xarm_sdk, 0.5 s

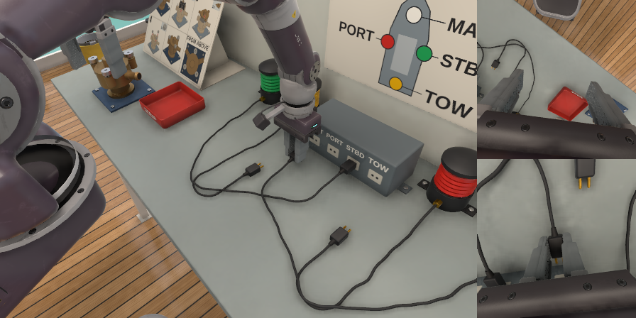R 528 -283 919, 0 1 -100, 41 91 1, 21. L 349 37 1188, 0 0 -100, 0 100 0, 94. Base. Camera -13 -471 1459, 61 39 -69, 46 -88 -10
right.set_servo_cartesian([527.7, -283.2, 919.1, 179.6, -0.1, 155.5])
right.set_gripper_position(187)
left.set_servo_cartesian([348.6, 37.4, 1187.9, 179.9, -0.1, 180.0])
left.set_gripper_position(850)
base.move(0.0, 0.0, 0.0)

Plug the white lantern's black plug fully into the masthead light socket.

right.set_servo_cartesian([518.9, -278.7, 902.6, 179.7, -0.4, 155.6])
right.set_gripper_position(0)
left.set_servo_cartesian([349.1, 37.3, 1187.7, 179.9, -0.2, 180.0])
base.move(0.1, -0.1, 0.0)
